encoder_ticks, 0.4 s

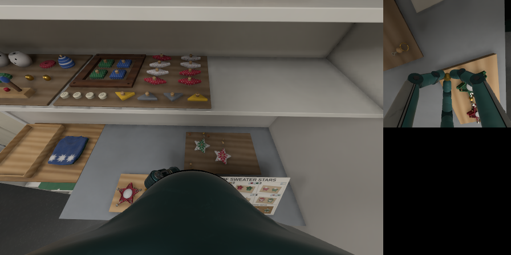R joints -48 -14 115 -42 -104 -90, 267 101 117, 1 -2 -100, -63 77 -2, 13, tips 0 -15 152, 13 8 152, -13 7 152. Torso joints 838. Base. Camera 101 0 922, 57 0 -83, 1 -100 0
1497,1884,3355,1573,864,1022,13,0,-15,152,13,8,152,-13,7,152,838,0,0,2048

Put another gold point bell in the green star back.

1122,1839,3345,1597,854,1128,0,0,-10,150,7,5,149,-7,3,149,838,0,0,2048
